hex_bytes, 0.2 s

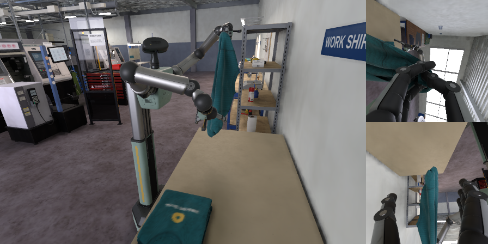R 133 364 958, 24 62 75, -95 1 30, 126, tips 0 -75 145, 23 74 147, 0 74 147, -23 74 147. L 287 -60 1381, -22 22 -95, -8 -97 -21, 0, tips 0 -4 139, 23 7 140, 0 -18 149, -23 3 142. Base. Camera 822, -1 36 93, 100 3 0

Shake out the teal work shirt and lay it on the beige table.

8008008008008008000008008008008008008008008008008008008007FC80480E8286A5834FFF800800800800800800800800800800800800800800800
